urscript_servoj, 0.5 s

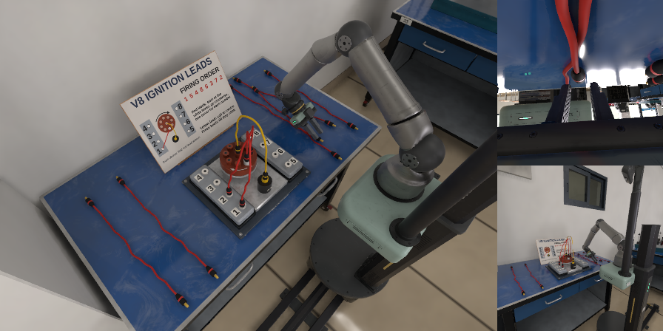R joints 8 55 10 98 -14 82 2, 393 -34 835, -79 -12 -60, 15 -99 0, 26. Torso joints 526. Base. Camera 12 725 1768, 41 -39 -82, -69 -72 0
servoj([0.1387, 0.9514, 0.1684, 1.7175, -0.2410, 1.4291, 0.0334])
rq_move(194)
set_torso([0.526])
set_base([0.000, 0.000, 0.0000])

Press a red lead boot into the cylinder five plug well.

servoj([0.1246, 0.9880, 0.1638, 1.7126, -0.2618, 1.3971, 0.0322])
rq_move(254)
